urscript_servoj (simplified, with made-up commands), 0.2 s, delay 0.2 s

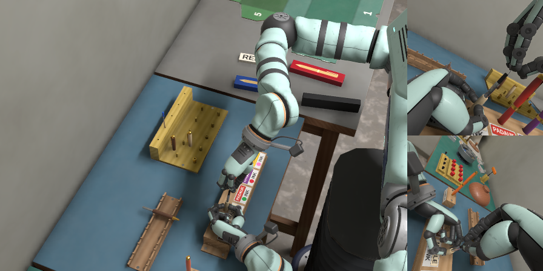R joints 95 28 -65 112 80 -85 78, 417 129 994, 9 6 -99, 61 79 10, 0, tips 13 32 104, 18 42 105, 3 47 106. L joints 14 64 -33 132 4 -19 142, 431 129 912, 17 -96 -23, -98 -18 2, 0, tips 15 -30 90, 16 -48 92, 5 -37 54. Torso joints 205. Base. Camera 319 777 1999, 15 -60 -78, -97 -24 0
right: servoj([1.6528, 0.4829, -1.1399, 1.9523, 1.3981, -1.4802, 1.3666])
right: rq_move(255)
right: set_thumb([0.013, 0.032, 0.104])
right: set_index([0.018, 0.042, 0.105])
right: set_middle([0.003, 0.047, 0.106])
left: servoj([0.2493, 1.1216, -0.5714, 2.2970, 0.0678, -0.3242, 2.4787])
left: rq_move(254)
left: set_thumb([0.015, -0.030, 0.090])
left: set_index([0.016, -0.048, 0.092])
left: set_middle([0.005, -0.037, 0.054])
set_torso([0.205])
set_base([0.000, 0.000, 0.0000])

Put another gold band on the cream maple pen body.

right: servoj([1.6434, 0.4718, -1.1545, 1.9470, 1.3717, -1.4792, 1.3668])
right: set_thumb([0.013, 0.037, 0.103])
right: set_index([0.018, 0.041, 0.104])
right: set_middle([0.004, 0.042, 0.104])
left: servoj([0.2479, 1.1197, -0.5715, 2.2989, 0.0670, -0.3260, 2.4785])
left: rq_move(255)
left: set_thumb([0.015, -0.032, 0.089])
left: set_index([0.016, -0.043, 0.089])
set_base([0.000, 0.000, 0.0002])
